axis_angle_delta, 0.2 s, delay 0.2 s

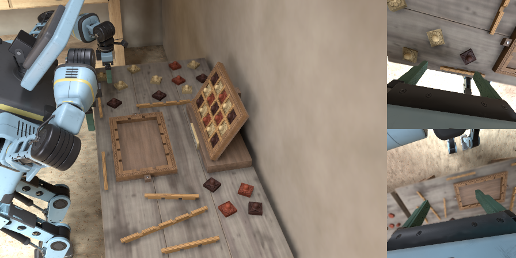R 322 -176 335, 0 0 -100, 1 100 0, 110. L 399 369 130, -1 0 -100, 0 -100 0, 110. Base. Camera 385 -1309 1238, 18 73 -66, 98 -22 3

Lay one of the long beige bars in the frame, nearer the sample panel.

right position: 1.0 -1.5 0.3; rotation: -0.04 -0.21 -0.98 7.1
left position: 0.0 0.0 0.0
